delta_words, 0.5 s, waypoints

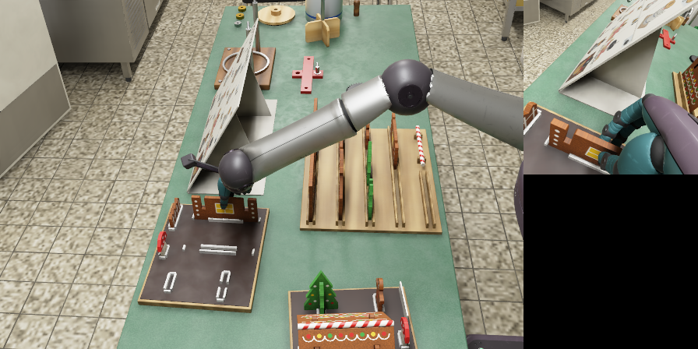R -142 982 1075, -26 96 5, 16 -1 99, 3, tips 14 37 124, 24 55 125, 6 56 125, -10 43 55, -22 41 50. Base. Camera 1058, -4 64 76, 100 6 0

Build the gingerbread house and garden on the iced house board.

R right 0 open 7t500495500i500504500m500504500r500499500l501499501 B500500500
